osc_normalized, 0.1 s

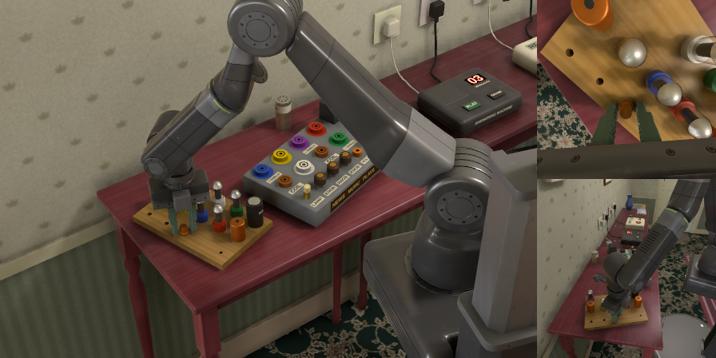R 376 427 835, 0 0 -100, -5 -100 0, 24. Camera -954 607 2025, 75 -20 -63, -28 -96 -3

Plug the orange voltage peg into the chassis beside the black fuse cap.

[0.000, 0.000, 0.000, 0.000, 0.000, 0.000, 0.86]
